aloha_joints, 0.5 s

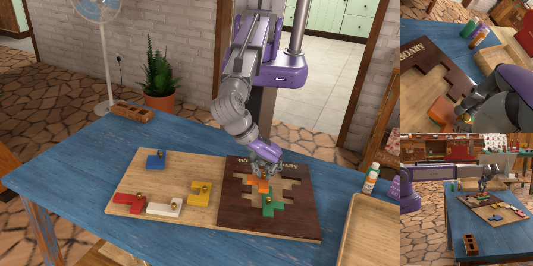R joints 6 87 177 37 -93 -101, 683 47 92, 2 1 -100, -9 100 1, 6, tips 15 35 122, 24 53 121, 6 58 123, -8 29 64, -17 31 56. Torso joints 624. Camera 1398 -34 661, -83 -11 -54, -15 99 3
[0.100, 1.522, 0.177, 0.650, -1.632, -1.763, 0.06, 0.015, 0.035, 0.122, 0.024, 0.053, 0.121, 0.006, 0.058, 0.123, -0.008, 0.029, 0.064, -0.017, 0.031, 0.056, 0.624]

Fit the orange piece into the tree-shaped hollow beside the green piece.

[0.114, 1.483, 0.192, 0.651, -1.598, -1.799, 0.00, 0.014, 0.043, 0.119, 0.023, 0.051, 0.121, 0.005, 0.052, 0.121, -0.008, 0.029, 0.063, -0.017, 0.031, 0.057, 0.624]
